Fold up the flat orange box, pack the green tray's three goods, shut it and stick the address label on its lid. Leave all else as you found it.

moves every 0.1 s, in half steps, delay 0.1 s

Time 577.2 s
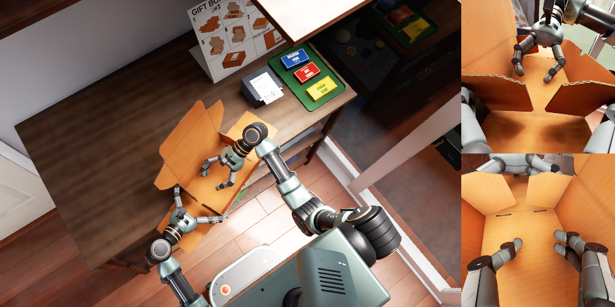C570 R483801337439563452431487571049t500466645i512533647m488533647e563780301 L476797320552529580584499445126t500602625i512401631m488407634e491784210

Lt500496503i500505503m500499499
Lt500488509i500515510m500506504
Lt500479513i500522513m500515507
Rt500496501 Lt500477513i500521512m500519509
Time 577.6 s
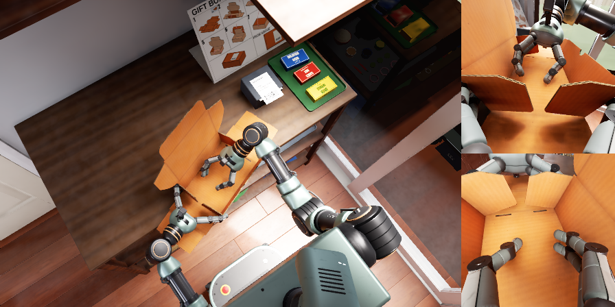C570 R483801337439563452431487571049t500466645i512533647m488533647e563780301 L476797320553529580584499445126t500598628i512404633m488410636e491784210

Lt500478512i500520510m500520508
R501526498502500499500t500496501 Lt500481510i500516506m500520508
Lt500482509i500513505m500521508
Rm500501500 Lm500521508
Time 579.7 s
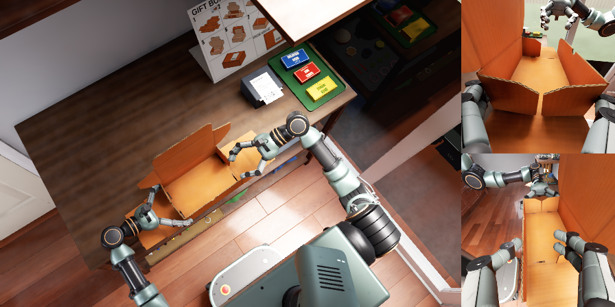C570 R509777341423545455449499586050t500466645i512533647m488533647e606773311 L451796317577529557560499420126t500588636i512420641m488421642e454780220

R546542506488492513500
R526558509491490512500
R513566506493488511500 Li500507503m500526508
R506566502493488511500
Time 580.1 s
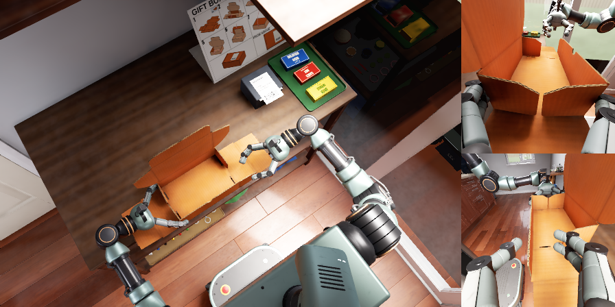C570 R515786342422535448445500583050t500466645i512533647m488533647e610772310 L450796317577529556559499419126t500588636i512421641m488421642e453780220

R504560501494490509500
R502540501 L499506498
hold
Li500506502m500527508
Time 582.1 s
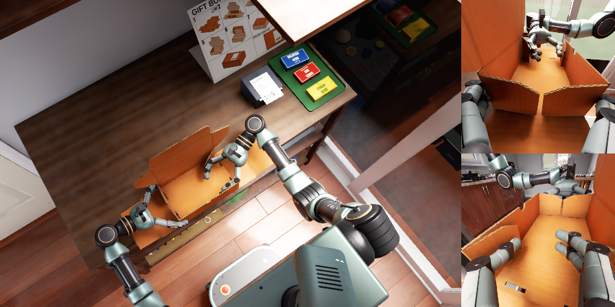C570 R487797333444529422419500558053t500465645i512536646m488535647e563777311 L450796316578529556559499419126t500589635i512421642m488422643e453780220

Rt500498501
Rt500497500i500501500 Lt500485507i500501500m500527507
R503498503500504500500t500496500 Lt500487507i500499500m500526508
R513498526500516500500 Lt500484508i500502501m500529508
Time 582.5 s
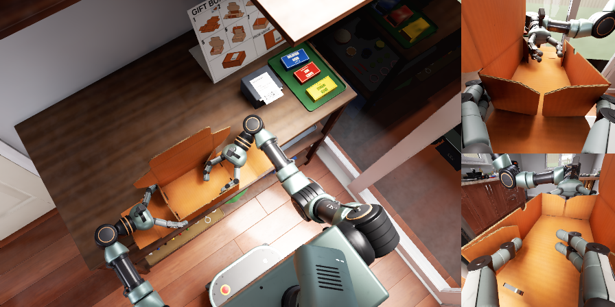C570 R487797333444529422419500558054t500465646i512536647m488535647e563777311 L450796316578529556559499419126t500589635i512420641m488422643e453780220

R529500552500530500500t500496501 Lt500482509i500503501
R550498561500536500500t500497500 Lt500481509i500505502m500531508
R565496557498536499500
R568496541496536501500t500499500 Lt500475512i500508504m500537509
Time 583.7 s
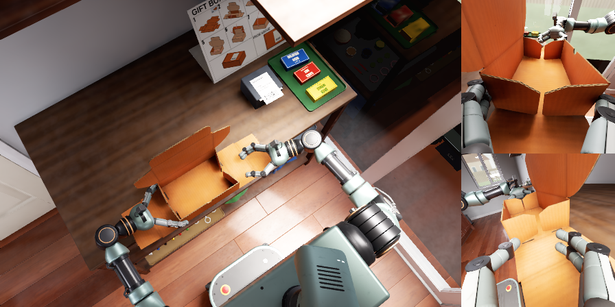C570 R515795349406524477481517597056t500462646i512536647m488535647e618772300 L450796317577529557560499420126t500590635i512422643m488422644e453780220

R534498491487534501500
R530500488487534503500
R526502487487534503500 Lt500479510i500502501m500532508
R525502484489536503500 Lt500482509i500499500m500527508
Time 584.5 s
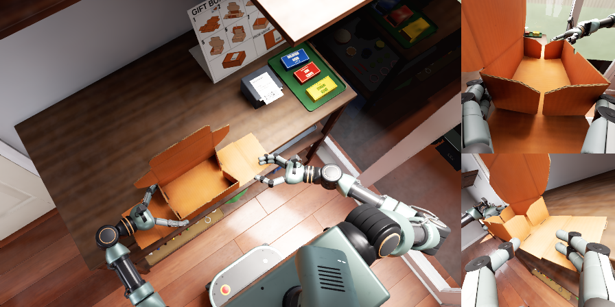C570 R527796344405520522528535589056t500462646i512536647m488535647e640757283 L450796317576529558561499420126t500590635i512422642m488422644e453780220

R520504481488534505500 Li500507503
R520504481490534506500 Lt500478510i500502501m500530508
R517508482490534506500 Lt500482509i500498500m500526508
R515526483488532505500 Lt500485508i500498499m500522507
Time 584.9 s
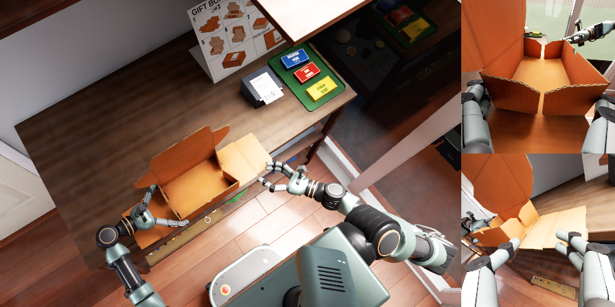C570 R531797341411519542546543578056t500462646i512536647m488535647e640756272 L450796317576529558561499420126t500590635i512421642m488422644e453780220

R509542490490528506500 Lt500476511i500505502m500532508
R495548511492518506500 Lt500473512i500509504m500535509
R479542532492510506500 Lt500472512i500509504m500536509
R468526547494508509500 Lm500537508
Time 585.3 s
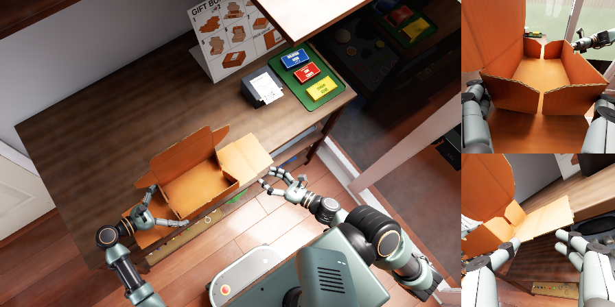C570 R530806343419519556557551565056t500462646i512536647m488535647e627765256 L450796317576529558561499420126t500589636i512421642m488421644e453780220

R468508549494506509500
R479498532495504505500
hold
Ri500501500
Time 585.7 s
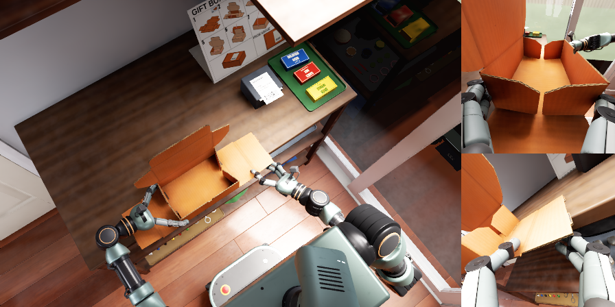C570 R526808350421518558557555561056t500462646i512535646m488535647e620770258 L450796317576529558561499420126t500590636i512421642m488422644e453780220

hold
R500498500502500499500
R500498500516498494500 Li500507503m500537509
R500498500528498487500
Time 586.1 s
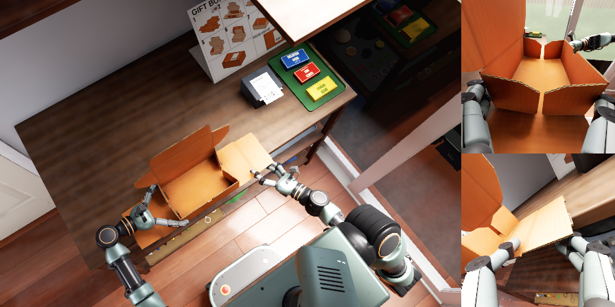C570 R526807350421517559558551564056t500462646i512536646m488535647e620770258 L450796317576529558561499420126t500590636i512421642m488422644e453780220

R500494500534498482500
R498488501534496480500i500502501
R498482501532494480500 Li500506502m500539508
R495478503533494478500
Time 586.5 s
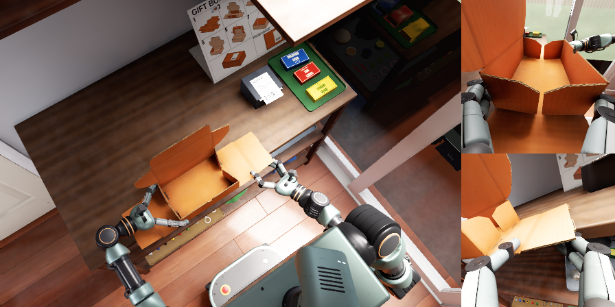C570 R526805350421513561562526574056t500463646i512536647m488535647e619771257 L450796317576529558561499420126t500589636i512421642m488421644e453780220

R495478503533492478500
R496478501531490477500
R493478502529488479500
R491478504529484479500i500499500m500502500
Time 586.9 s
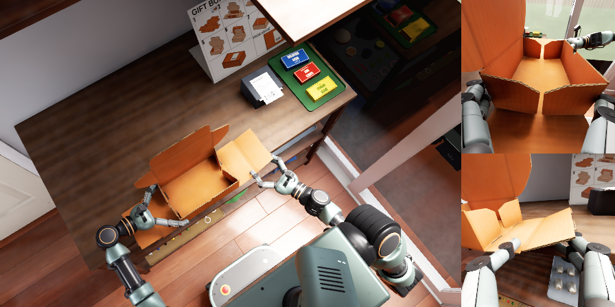C570 R525801350420512558558498581056t500463646i512537647m488535647e621770259 L450796317576529558561499421126t500589636i512421642m488421644e453780220

R491478502529482479500
R489478501529480477500
R488478499527480478500t500500499
R488478499527480478500i500498500
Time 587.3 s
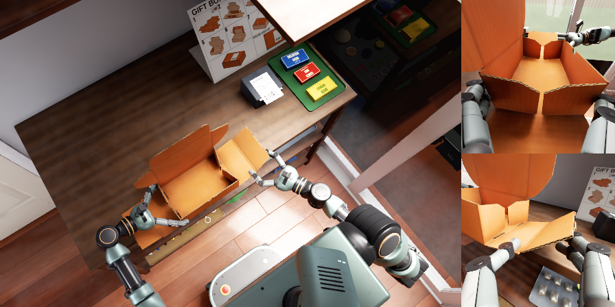C570 R523796350414515549545473585057t500463646i512537647m488536647e626768266 L450796317576529558561499421126t500589636i512421642m488421644e453780219

R488478497528480481500
R489480495526478480500 Lt500473511i500505502m500540508
R491478494522476479500i500498500
R494476492518472480500
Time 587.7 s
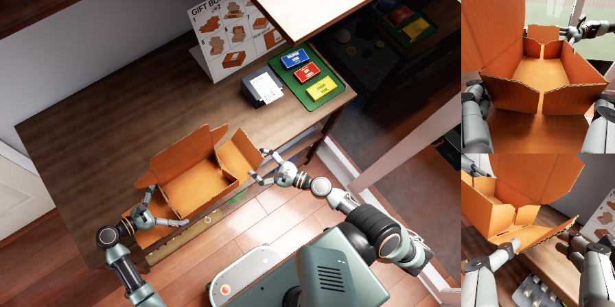C570 R520792349410520539526452584056t500463645i512536647m488536647e631766274 L450796317576529558561499421126t500589636i512421642m488421644e453780219

R496474491509468482500t500501500
R501476490501466482500
R505478491496464482500t500501501 Li500505502m500541509
R505478491494466486500
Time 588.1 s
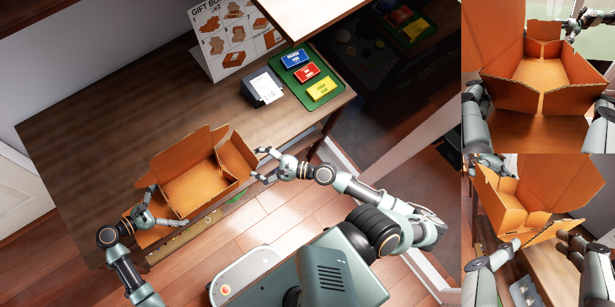C570 R520787347406531516497448585056t500463645i512536647m488536647e640755294 L450796317576529558561499421126t500589636i512421642m488421644e453780220

R502486492496480493500i500498499
hold
Rt500499500
Ri500498500
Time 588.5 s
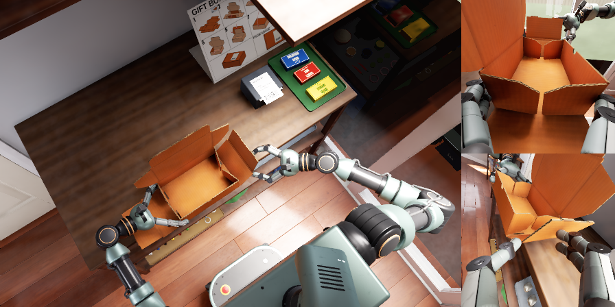C570 R520786346406535507488450586055t500463646i512536646m488536647e641751300 L450796317576529558561499420126t500589636i512421642m488421644e453780220

hold
hold
R499498498 Li500504502m500542509
R497498497
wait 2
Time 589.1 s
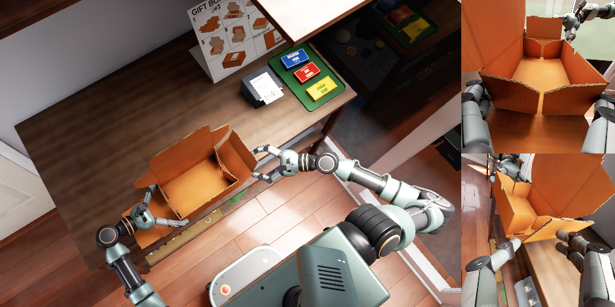C570 R520786346406534507489450586056t500463646i512536646m488536647e641752299 L450796317576529558561499420126t500589636i512420642m488421644e453780220

hold
R500496500508486494500 Lt500487507i500502501m500521507
R500494500515474490500 Lt500499500i500500501m500500501
R498494501517468490500 Lt500501499i500499499m500499499
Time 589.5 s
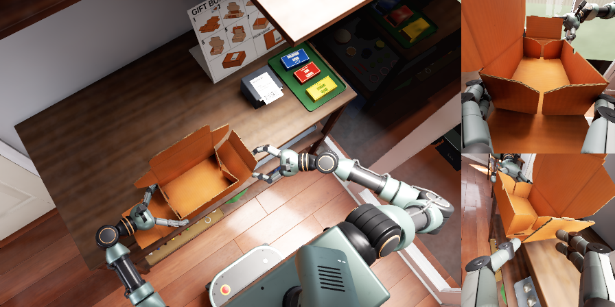C570 R520786346407537503481447583056t500463646i512536646m488536647e640751302 L450796317576529558561499420126t500590636i512420642m488421643e453780220

R496494499517468490500 Lt500502498i500498498m500499498
R496492499519470491500i500499501 Lm500500499
R494492498521470491500i500500501
R490492497523470492500 Lt500501500i500496499m500499500
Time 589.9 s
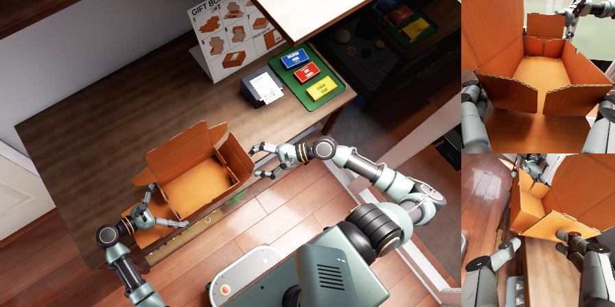C570 R520785346410543489463440571056t500463646i512535647m488536647e636754306 L450797317576529558561499421126t500594632i512416639m488417641e453780220

R488492497522472494500 Lt500497502i500499500m500502501
R486492498524472494500i500499500 Lt500492505i500505503m500507503
R484492498526472495500 Lt500489507i500510505m500509504
R480494499526474497500i500499499 Lt500491506
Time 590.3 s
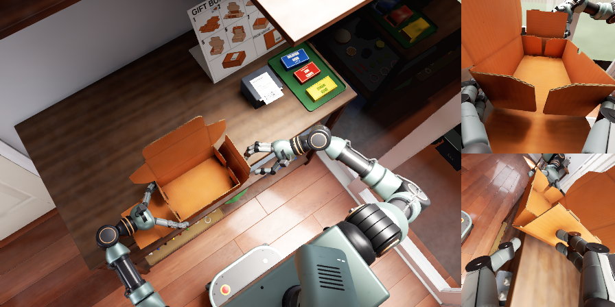C570 R517784346417551477445431547056t500463646i512536647m488536647e625763309 L450797317576529558561498421126t500594632i512414638m488417641e453780220

R478494498525474499500 Li500506503
R473494499527474499500 Lt500495503
R469494500527476499500i500501500 Lt500497502i500502501m500504502
R465494499527476501500 Lt500499501i500501500m500503501
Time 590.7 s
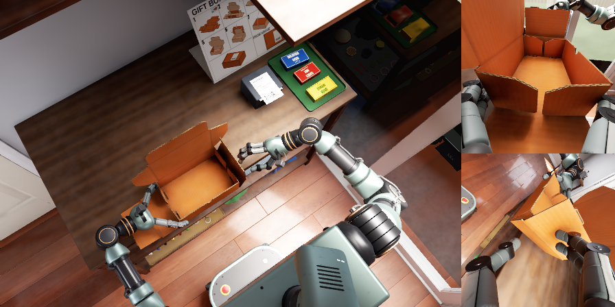C570 R512783346422557472438425521055t500463646i512534646m488536647e612771310 L450797317576529558561498420126t500591634i512417640m488419642e453780220

R463494500528476504500 Li500500501
R465496499528476504500i500502501 L502502499t500499500i500500501m500502501
R468500497527474501500 Lt500499501i500501501
R466506495527474501500i500502501 Lm500502501
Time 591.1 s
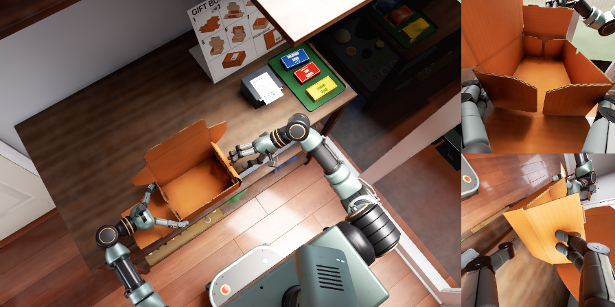C570 R505782346426561470438422494056t500463646i512535646m488536647e596777309 L450797317576529558561498421126t500593632i512414639m488417641e453780220

R465514492527476501500 Li500503501m500503502
R463524490527476501500 Lt500497502
R466528489527478501500i500502500 Li500501501
R477518492516486500500 Lt500498501i500501500m500502501
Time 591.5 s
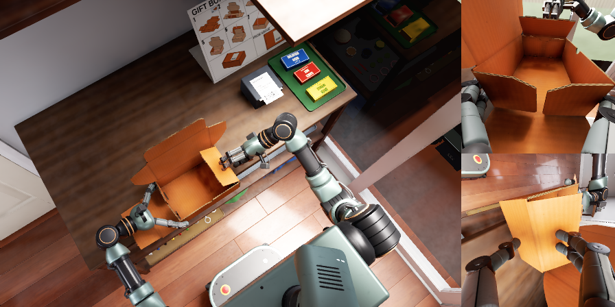C570 R497786345431566469443425467056t500463646i512536647m488536647e581781305 L450797317576529558561498421126t500594632i512414639m488417641e453780219

Lt500499501i500501501
hold
R502500499i500499500 Li500503501m500503501
Li500503501m500503501
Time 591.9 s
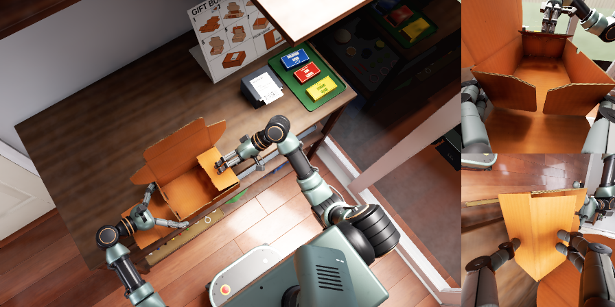C570 R495788344433567470444427461057t500463646i512538647m488536647e579781304 L450797317576529558561498421126t500595632i512413638m488416641e453780219

Ri500498500 Li500502501m500502501
R500500500i500497500 L500500500t500497502i500503501
R498500501 L498500501t500495503i500504502m500504502 B498500500
R496500505i500496500 L496500505 B496500500
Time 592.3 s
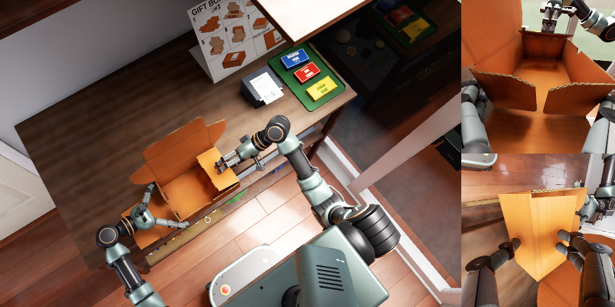C570 R495788344433567470444427461057t500463646i512538647m488536647e579781304 L450797317576529558561498421126t500595632i512414638m488416641e453780220

R494498509 L494500509t500494504i500505503m500505503 B494500500
R491498512i500495500 L493500511t500494504i500506504m500506503 B492500500
R490500514i500495500 L490500514t500493505i500507504m500507503 B490500500
R489500516i500495500 L489500518t500495504i500506503m500505503 B489500499
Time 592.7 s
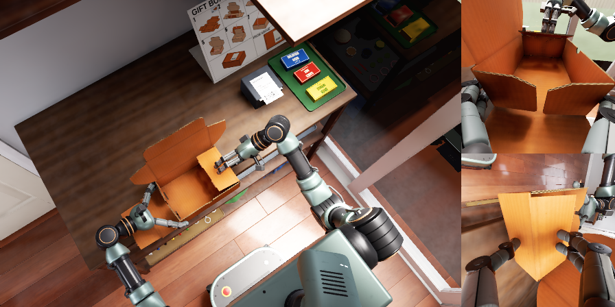C570 R495788344433567470444427461057t500463646i512538647m488536647e578781304 L450797317576529558561498421126t500594632i512415639m488417641e454779220

R486500519 L488500520t500497502i500502501m500503501 B488500499
R486500521i500495500 L486500521t500499501i500501500m500501501 B487500500
R484500522 L485500523t500499500i500499500m500501500 B485500500
R484498522 L485500525t500499500m500501500 B485500499
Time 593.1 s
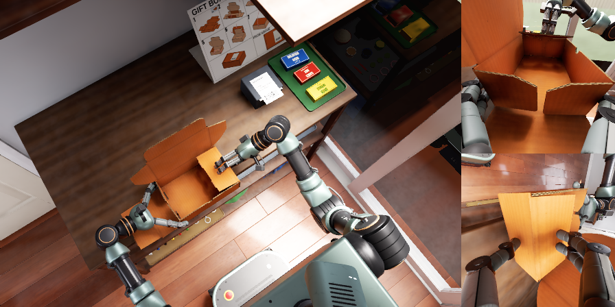C570 R495788344433567470444427462056t500463646i512537647m488536647e577779302 L450797317576529558561498421126t500594632i512415639m488417641e455777221

R483498524i500495499 L483500524t500499500m500501500 B484500499
R483500524 L483498524t500498502i500505502m500502501 B484500500
R482500526 L482498526t500495504i500508504m500505503 B483500500
R483498524 L483498524t500492506i500509504m500507504 B484500500
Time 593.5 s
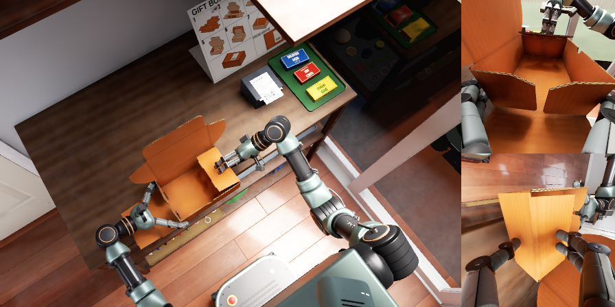C570 R495788344433567470444427462056t500463646i512536647m488536647e577776300 L450797317576529558561498421126t500595632i512414639m488417641e456774222

R483498524 L483498524t500492505i500507503m500506503 B484500499
R483500524 L483498524500498500500t500495503i500504502m500504502 B485500499
R484500522 L485498523t500498502i500500501m500502501 B485500499
R484500521i500497500 L486500521t500500501i500499500m500501500 B486500500
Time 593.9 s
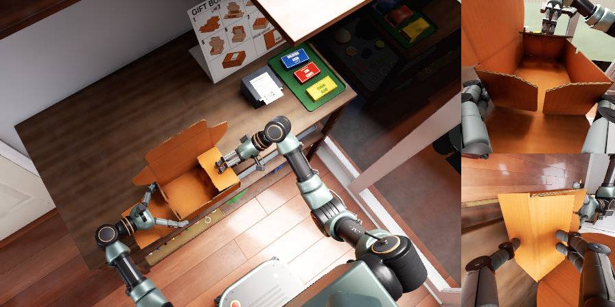C570 R495788344432567470444427462056t500463646i512535646m488536647e577774299 L450797317576529558561498421126t500593633i512416640m488418642e456770223

R486498521 L486500521t500500501m500501500 B487500500
R489498516 L489498518t500499500m500499500 B489500500
R490500514 L489498516i500501500 B490500500
R491500512i500498500 L492498512i500501500 B492500500
